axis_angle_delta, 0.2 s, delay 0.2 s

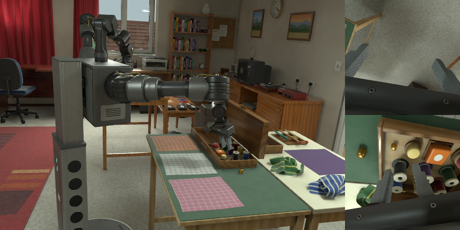R 570 -369 105, 33 -4 -94, -6 100 -6, 34. L 356 423 317, 0 0 -100, 0 100 0, 110. Base. Camera -403 -1409 642, 51 82 -27, 86 -51 5

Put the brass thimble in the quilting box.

right position: 0.5 -3.4 -0.1; rotation: -0.12 0.31 0.94 18.4; gripper: 3.7
left position: 0.0 0.0 0.0
base: 0.0 0.0 0.0
